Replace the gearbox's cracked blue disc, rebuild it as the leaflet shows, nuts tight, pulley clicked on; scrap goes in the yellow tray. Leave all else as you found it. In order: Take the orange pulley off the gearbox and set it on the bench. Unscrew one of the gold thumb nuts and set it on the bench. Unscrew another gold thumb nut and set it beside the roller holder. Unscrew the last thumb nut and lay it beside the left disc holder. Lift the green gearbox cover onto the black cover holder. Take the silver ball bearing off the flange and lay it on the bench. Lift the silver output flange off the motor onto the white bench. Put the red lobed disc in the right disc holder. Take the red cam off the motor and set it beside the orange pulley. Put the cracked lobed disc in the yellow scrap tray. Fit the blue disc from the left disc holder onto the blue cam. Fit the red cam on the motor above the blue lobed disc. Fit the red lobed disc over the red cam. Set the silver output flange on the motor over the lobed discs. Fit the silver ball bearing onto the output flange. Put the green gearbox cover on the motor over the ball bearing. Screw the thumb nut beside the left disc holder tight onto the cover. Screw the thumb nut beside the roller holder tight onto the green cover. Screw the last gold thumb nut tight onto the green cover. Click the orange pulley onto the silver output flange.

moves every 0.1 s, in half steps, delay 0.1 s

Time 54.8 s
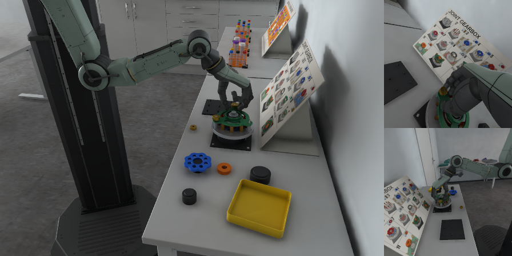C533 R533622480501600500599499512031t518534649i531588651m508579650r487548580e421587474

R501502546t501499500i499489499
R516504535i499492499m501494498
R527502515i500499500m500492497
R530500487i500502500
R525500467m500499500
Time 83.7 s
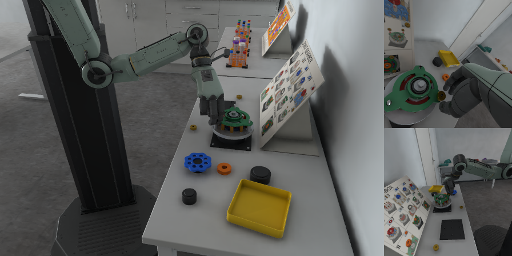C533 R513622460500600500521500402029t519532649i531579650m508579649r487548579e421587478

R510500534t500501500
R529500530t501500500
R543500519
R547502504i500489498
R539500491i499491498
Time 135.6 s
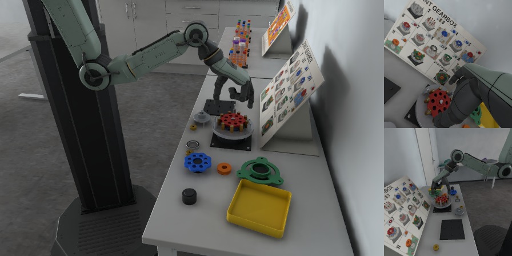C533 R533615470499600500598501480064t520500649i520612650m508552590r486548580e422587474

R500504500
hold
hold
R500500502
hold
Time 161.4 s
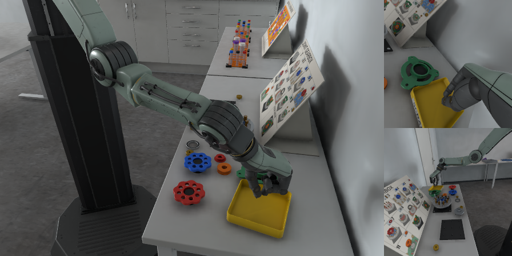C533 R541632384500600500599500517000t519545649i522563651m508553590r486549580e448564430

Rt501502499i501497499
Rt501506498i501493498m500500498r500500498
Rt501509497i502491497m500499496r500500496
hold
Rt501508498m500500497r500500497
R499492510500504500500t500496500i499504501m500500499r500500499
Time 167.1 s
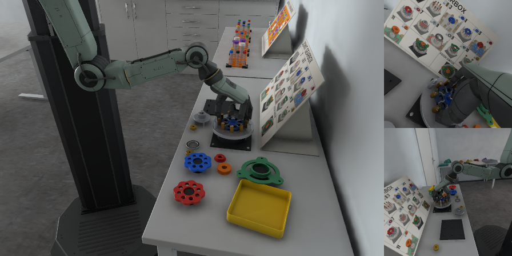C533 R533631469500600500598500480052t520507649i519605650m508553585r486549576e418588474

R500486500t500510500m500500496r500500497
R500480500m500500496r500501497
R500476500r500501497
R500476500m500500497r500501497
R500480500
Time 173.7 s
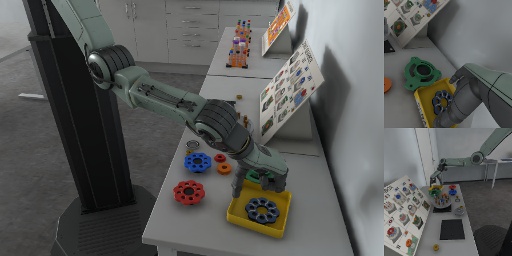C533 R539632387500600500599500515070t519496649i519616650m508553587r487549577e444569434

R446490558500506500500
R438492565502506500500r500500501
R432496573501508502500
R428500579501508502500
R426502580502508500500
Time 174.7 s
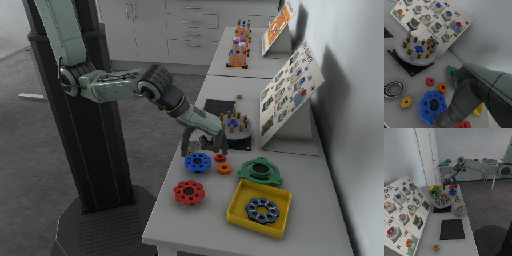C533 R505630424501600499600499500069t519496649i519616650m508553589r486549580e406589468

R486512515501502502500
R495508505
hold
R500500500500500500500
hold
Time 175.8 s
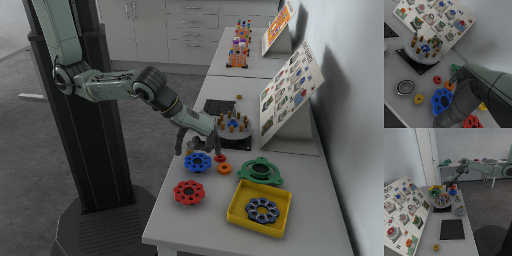C533 R501634428500600500600500498069t519496649i519616650m508553589r486549580e402590472

R500526500
R500520500
R500514500
hold
hold
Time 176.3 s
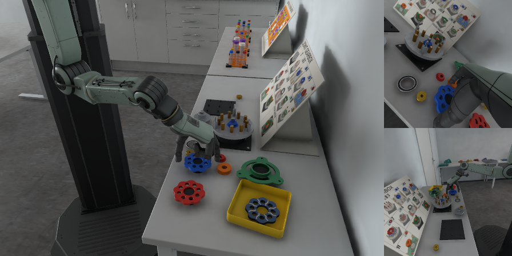C533 R501640428500600500600500498069t519496649i519616650m508553589r486549580e401590472

R500500500
hold
R500500500500502500500t500502500i500498500
Rt500505500i500495500
Rt500505500i500495500
Rt500505500i500495500
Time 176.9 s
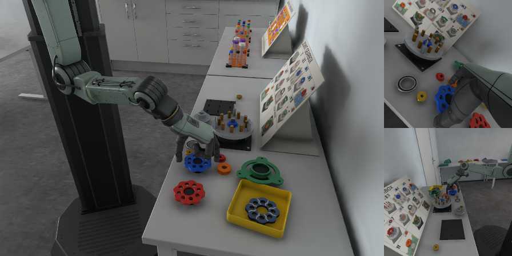C533 R501640428500600500600500498064t519499649i520612650m508553589r486549580e401590472

Rt500505500i500495500
Rt500505500i500495500
Rt500505500i500495500
Rt500505500i500495500
Rt500501500i500498500
Rt500505500i500494500m500500499r500500499
Rt500510500i501489500m500500496r500500496
Rt500514500i501487500
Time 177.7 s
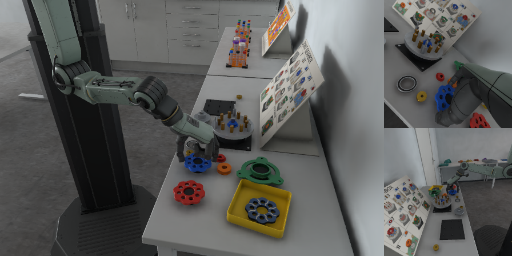C533 R501640428500600500600500498054t520506649i519605650m508553589r486549580e401590472

Rm500500496r500500496
Rt501515500i501485500m500500496r500500497
R500494500m500500496r500500497
R500484500m500500496r500501497
R501472502
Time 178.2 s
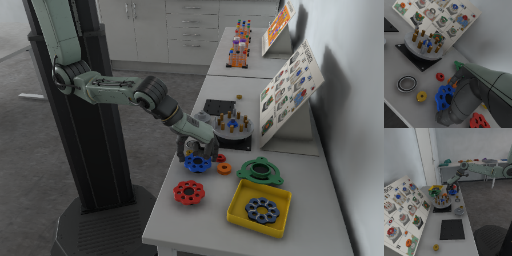C533 R501639428500600500600500498053t520507649i520604650m508553582r487549574e401590472

R504460507i501486500m500500496r500501497
R520440526500504500500
R536428546500508500500m500500497r500501497
R549432566500508500500m500501498r500501497
R560442579500508500500
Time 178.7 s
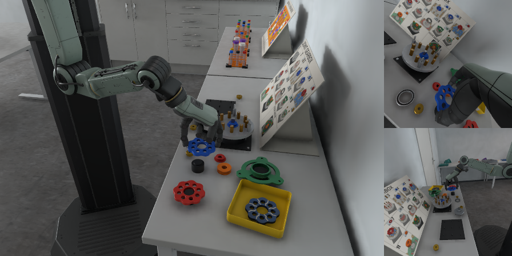C533 R506626433500600500600500494053t520507649i520604650m508553577r486550570e403590472

R565454585500508500500
R568464590502508500500
R566474589502510500500
R563484584500510498500
R554500572500508498500
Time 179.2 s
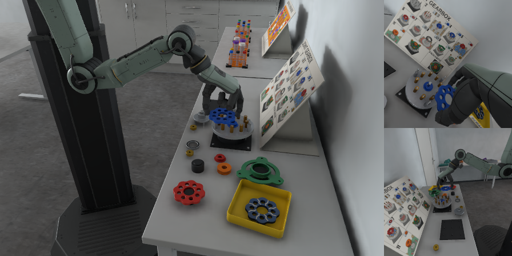C533 R524614457499600499599501485053t520507649i520604650m508554576r486551567e415588471

R541516556502506500500
R523532531502504499500
R508542510500502498500
R500536500
R499524498
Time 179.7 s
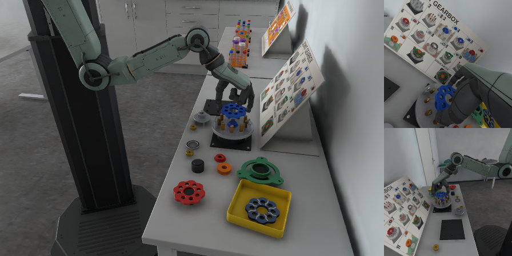C533 R533620469499600500598501480053t520507649i520604650m508554576r486551567e421587474

R498512500
hold
hold
hold
hold
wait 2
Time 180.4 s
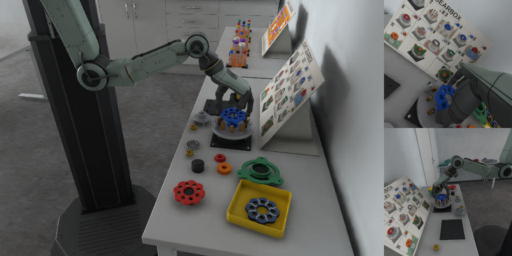C533 R533623469500600500598500480053t520507649i520604650m508554576r486551567e420587474

R500504500496498501500
R500508500494496500500
R500510502
R500514502498498501500
R500512500
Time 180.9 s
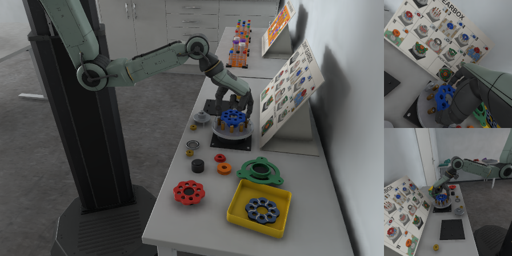C533 R533625469499600497598500482053t520507649i520604650m508554576r486551567e419587474

R500508500
R500506500
hold
hold
hold
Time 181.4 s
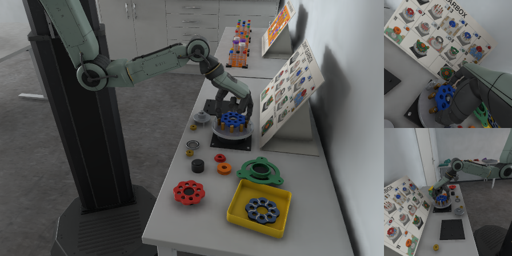C533 R533627469499600496598501482053t520507649i520604650m508554576r486551567e419587474

R498504500
R498510500
R500514500
R500512500
R500510500
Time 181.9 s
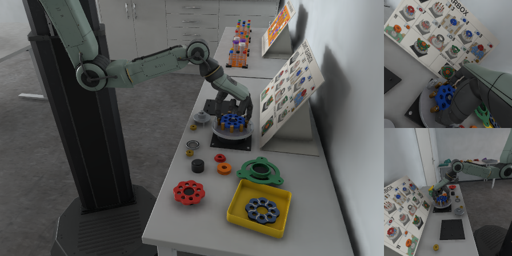C533 R533629469499600496598501482053t520507649i520604650m508554576r486551567e419588474

R500510500
hold
hold
Rt500511500i501489500r500501500
Rt500504500i500496500r500501500
Rt500499500i500501500r500499500
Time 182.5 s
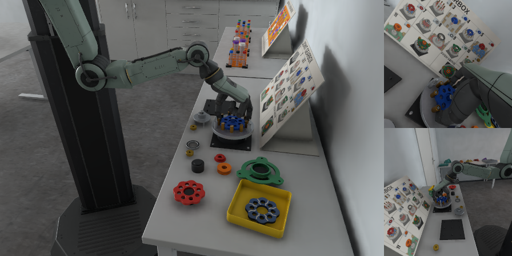C533 R533630469499600496598500482053t520507649i520604650m508554576r486551567e418588474

Rr500499500
Rt500499500i500501500
R500498500t500499500i500501500
Rt500497500i500503500
R500496500500502500500t500494500i500507500m500499504r500499503
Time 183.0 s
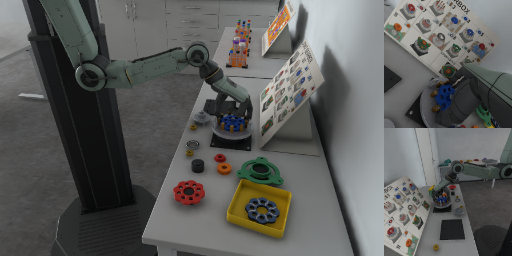C533 R533630469499600496598500482056t520505649i519606650m508554576r486551567e418588474

R500490500t500496500i500505500m500499508r500499506
R500480500500500498500m500498509r500498509
R500470498502500499500m500500507
R500466498504500499500m500500505r500499506
R500464500504498499500m500501504
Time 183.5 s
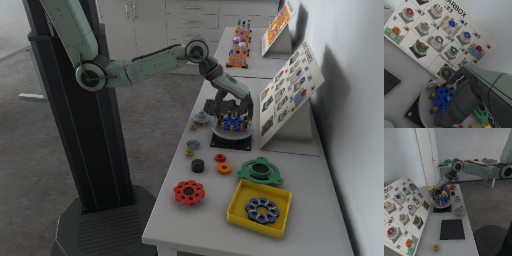C533 R533626469500600497598500481063t519500649i519612650m508552585r487549576e419588474

R498466500504498501500
R500474500r500500501
R500484500
R500492500
hold
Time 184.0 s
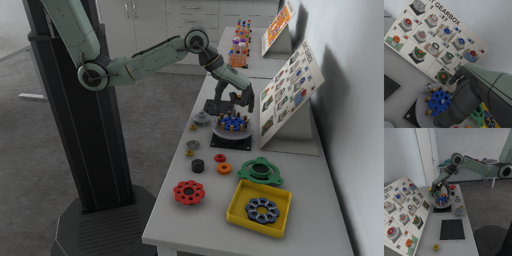C533 R533618469500600500598500482063t519500649i519612650m508553589r487548579e421587474

hold
hold
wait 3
R499488498t500504500i500496500
R498476493t500507500i500493500
R489474477500502500500t500510500i500490500
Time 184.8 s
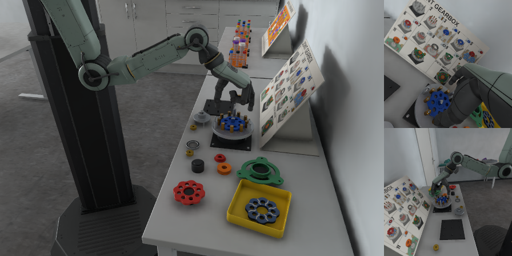C533 R533616469500600500598500482060t520502649i519610650m508553589r487548579e421587474

R481478454t500511500i500489500
R470496431t500512500i500489500
R464516414t500511500i500489500
R463540412500502500500t500510500i500489500
R467554417t500509500i500494500
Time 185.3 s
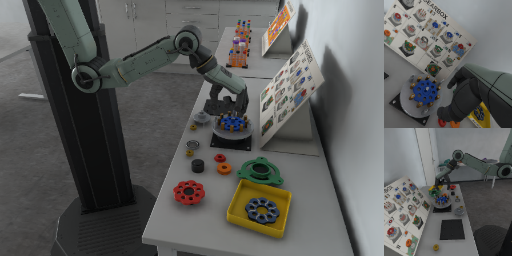C533 R526616452500600500598500481035t520519649i519593650m508553589r487548579e417588471

R471566435t500508500i500495500
R479568451t500502500i500496500
R487562470t500502500
R493550486t500502499i500496499
R497536495t500501500i500499500
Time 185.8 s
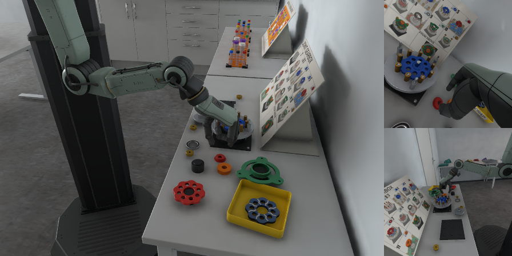C533 R520633438500600500598500481024t519526649i520585650m508553589r487548579e410589470

R499522498t500501500i500498500
R498510500500502500500t500505499i500494499m500500498r500500498
R500502500t500501500i500499500m499500500r500500501
Rt500499500i500502500r500500501
Rr500500501
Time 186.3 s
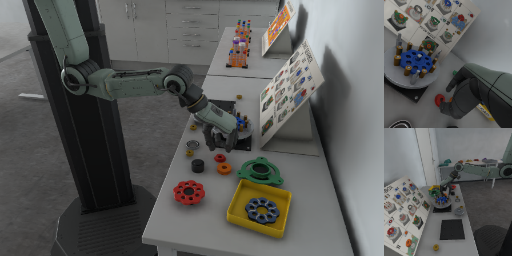C533 R520637437500600500598500480019t520530648i520582649m508553588r487548579e409589470

Rm500500501
hold
hold
R500512500
R500524500
R500528502
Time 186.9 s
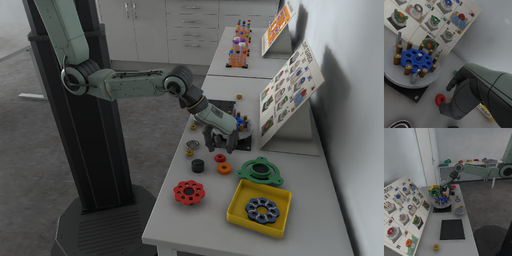C533 R520639437500600500598500480022t519527648i520585650m508553590r487548580e409589470

R500524500
R500520500
R500514500
R500508500
hold
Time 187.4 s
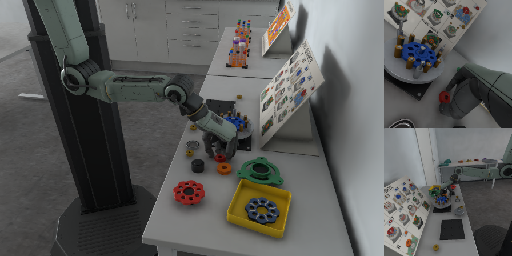C533 R520644437500600500598500480022t519527648i520584650m508553590r487548580e409589470

hold
Rt500503500i500499500
Rt500505500i500497500
hold
Rt500504500
Rt500503500i500497500
Ri500497500
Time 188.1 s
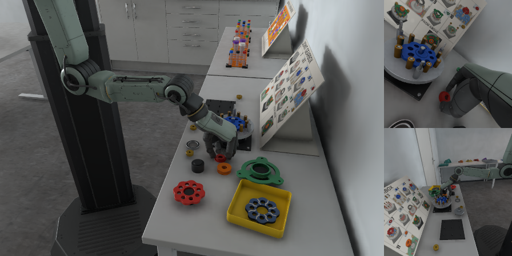C533 R520644437500600500598500480017t520532648i520583650m508553590r487548580e409589470

Ri500496500
Ri500499500
Rt500502500i500498500m500500498r500500498
R498504501m500500497r500501497
Rm500500497
R498506501i500497500m500500497r500500498
